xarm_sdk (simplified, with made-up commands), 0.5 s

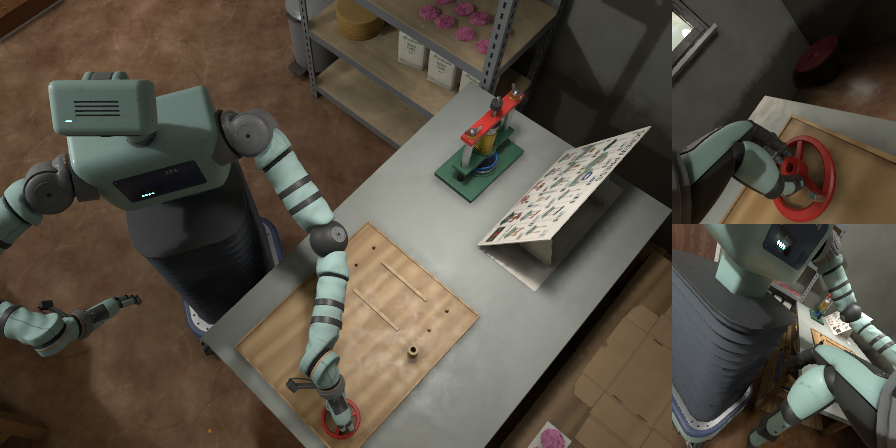R 312 -201 146, -27 0 -96, -25 97 7, 81, tips 13 -10 103, 18 89 104, 3 90 105. L 691 249 30, 0 0 -100, -97 -23 0, 22, tips 12 -20 105, 18 -54 106, 3 -54 105. Base. Camera 898 263 1447, -45 7 -89, 28 96 -6
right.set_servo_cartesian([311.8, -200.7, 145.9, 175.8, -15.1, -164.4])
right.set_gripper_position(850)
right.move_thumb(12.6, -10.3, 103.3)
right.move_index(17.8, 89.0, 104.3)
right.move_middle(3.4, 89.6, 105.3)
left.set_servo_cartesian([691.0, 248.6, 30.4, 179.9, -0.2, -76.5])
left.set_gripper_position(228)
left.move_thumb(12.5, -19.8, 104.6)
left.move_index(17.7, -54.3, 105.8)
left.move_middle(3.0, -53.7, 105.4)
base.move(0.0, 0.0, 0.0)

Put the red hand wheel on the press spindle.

right.set_servo_cartesian([311.9, -200.9, 145.9, 175.9, -15.1, -164.4])
left.set_servo_cartesian([690.2, 248.4, 37.9, 179.9, -0.2, -76.5])
left.set_gripper_position(62)
left.move_thumb(13.5, -31.4, 102.6)
left.move_index(17.9, -47.0, 104.1)
left.move_middle(4.0, -51.6, 104.4)
base.move(-0.1, 0.1, 0.0)
